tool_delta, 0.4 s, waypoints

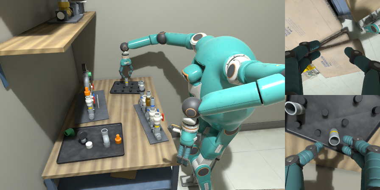R -149 647 1493, 0 100 -1, -92 -1 -40, 38, tips 0 -28 146, 12 27 147, -12 27 147. L 160 602 562, 0 100 1, 51 -1 86, 48, tips 0 33 145, 12 -32 146, -12 -32 147. Base. Camera 745, -1 49 87, 100 3 0

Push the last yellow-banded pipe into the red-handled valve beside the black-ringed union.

R500502528500500499499t500500500i500500500m500500500 L500500500500500500499t500500500i500500500m500500500
